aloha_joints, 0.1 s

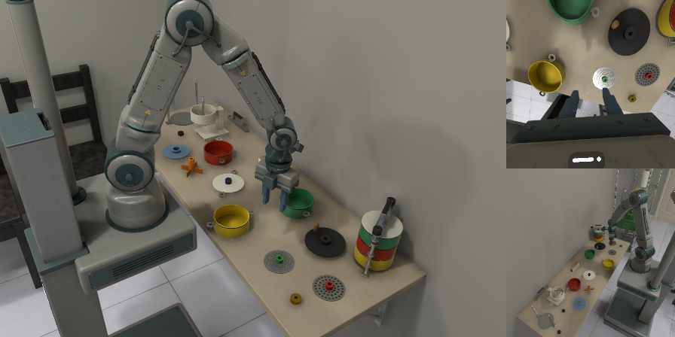R joints 24 19 -3 130 2 31 -50, 390 -162 176, -1 1 -100, 37 -93 -1, 44. Torso joints 582. Base. Camera -207 -902 957, 47 67 -58, 83 -55 4
[0.414, 0.325, -0.048, 2.276, 0.032, 0.550, -0.868, 0.40, 0.582, 0.000, 0.000, 0.000]

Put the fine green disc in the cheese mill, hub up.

[0.501, 0.452, -0.034, 2.264, 0.024, 0.428, -1.005, 0.40, 0.582, 0.000, 0.000, 0.000]
